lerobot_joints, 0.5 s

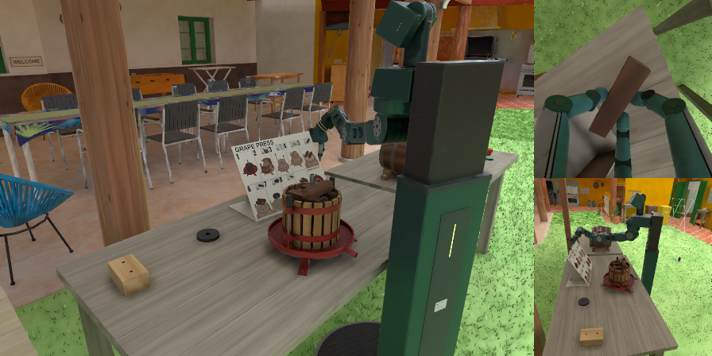R joints 18 68 37 41 -86 116, 700 -115 103, 5 7 -100, -64 -77 -9, 30, tips 0 -31 153, 16 9 152, -18 10 152. Torso joints 516. Base. Camera -749 810 619, 86 -39 -34, -42 -91 -1
{"j1.pos": 18.2, "j2.pos": 67.8, "j3.pos": 37.0, "j4.pos": 41.2, "j5.pos": -86.0, "j6.pos": 115.7, "grip.pos": 21, "thumb_x.pos": 0.0, "thumb_y.pos": -30.8, "thumb_z.pos": 153.0, "index_x.pos": 16.3, "index_y.pos": 9.4, "index_z.pos": 152.4, "middle_x.pos": -18.0, "middle_y.pos": 10.4, "middle_z.pos": 151.5, "t1.pos": 516.2, "forward.pos": 0.0, "left.pos": 0.0, "turn_left.pos": 0.0}

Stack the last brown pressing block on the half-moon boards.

{"j1.pos": 18.2, "j2.pos": 67.8, "j3.pos": 36.5, "j4.pos": 41.2, "j5.pos": -85.6, "j6.pos": 115.3, "grip.pos": 10, "thumb_x.pos": 0.0, "thumb_y.pos": -23.3, "thumb_z.pos": 150.4, "index_x.pos": 13.3, "index_y.pos": 4.4, "index_z.pos": 150.4, "middle_x.pos": -17.0, "middle_y.pos": 7.4, "middle_z.pos": 150.5, "t1.pos": 559.0, "forward.pos": 0.1, "left.pos": 0.0, "turn_left.pos": 0.0}
